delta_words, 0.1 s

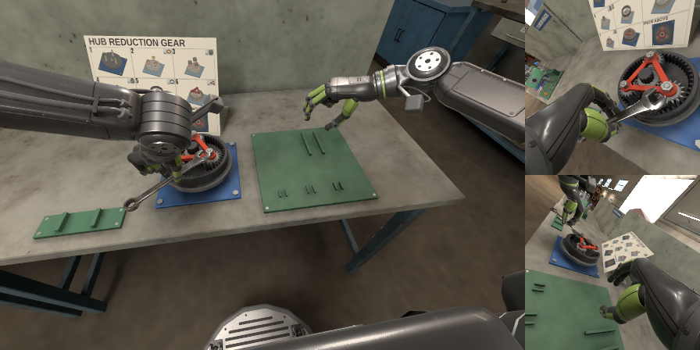R 143 321 447, -40 91 11, -88 -41 24, 45, tips 15 17 125, 24 77 125, 7 77 125, -10 40 66, -21 39 59. L -203 367 308, -1 100 0, 79 0 -61, 13, tips 13 -32 124, 24 -60 125, 6 -61 125, -10 -43 56, -22 -42 51. Base. Head -9 50. Camera 484, 0 77 64, 100 0 0

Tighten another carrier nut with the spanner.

R right 1 open 1t501500500i500501500m500500500r500500499l500500500 L left 30 up 16 cw 4 close 13t502486496i499508497m500506498r500500500l501500500 B500500500
